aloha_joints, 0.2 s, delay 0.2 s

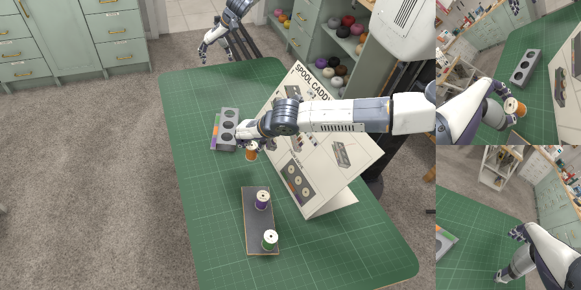R joints 75 33 -80 81 51 -77 65, 666 -181 956, -14 3 -99, 96 -26 -14, 89, tips 15 -5 124, 21 99 126, 4 99 126, -12 99 122, -27 98 106. L joints 86 45 -108 76 -69 38 151, 635 230 906, -6 1 -100, -66 75 5, 31, tips 15 -23 124, 24 -69 125, 6 -68 125, -10 -42 56, -22 -42 51. Torso joints 738. Base. Camera 842 778 1593, -12 -63 -76, -98 18 0
[1.506, 0.792, -1.882, 1.332, -1.200, 0.672, 2.643, 0.32, 0.015, -0.023, 0.124, 0.024, -0.069, 0.125, 0.006, -0.068, 0.125, -0.010, -0.042, 0.056, -0.022, -0.042, 0.051, 1.313, 0.580, -1.389, 1.419, 0.898, -1.350, 1.131, 0.92, 0.015, -0.005, 0.124, 0.021, 0.099, 0.126, 0.004, 0.099, 0.126, -0.012, 0.099, 0.122, -0.027, 0.098, 0.106, 0.738, 0.000, 0.000, 0.000]

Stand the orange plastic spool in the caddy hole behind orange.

[1.507, 0.510, -1.882, 1.136, -1.142, 0.770, 2.679, 0.16, 0.017, -0.037, 0.121, 0.023, -0.061, 0.123, 0.006, -0.062, 0.123, -0.010, -0.043, 0.055, -0.021, -0.041, 0.051, 1.312, 0.580, -1.388, 1.418, 0.898, -1.348, 1.131, 0.93, 0.015, -0.006, 0.124, 0.021, 0.099, 0.126, 0.004, 0.099, 0.125, -0.012, 0.099, 0.122, -0.028, 0.099, 0.105, 0.739, 0.000, 0.000, 0.000]
